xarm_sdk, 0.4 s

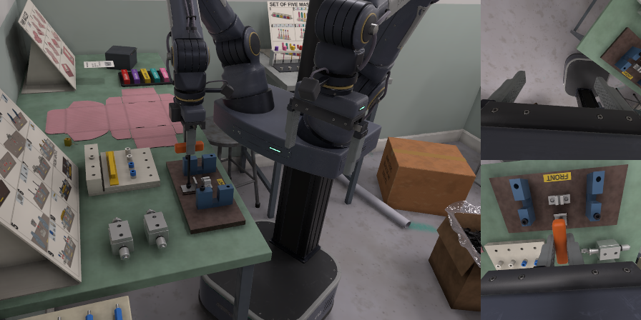R 422 -28 146, 0 0 -100, 48 88 0, 17. L 433 318 287, 0 0 -100, 0 -100 0, 110. Base. Camera 995 594 633, -67 -53 -52, -66 75 7
right.set_servo_cartesian([421.5, -27.6, 146.0, 180.0, 0.1, 151.3])
right.set_gripper_position(130)
left.set_servo_cartesian([433.3, 317.8, 286.9, 179.9, 0.1, 0.0])
left.set_gripper_position(850)
base.move(0.0, 0.0, 0.0)

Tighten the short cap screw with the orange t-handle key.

right.set_servo_cartesian([421.4, -28.3, 141.9, 179.9, 0.1, 151.3])
right.set_gripper_position(3)
left.set_servo_cartesian([433.2, 317.8, 286.9, 180.0, 0.0, 0.0])
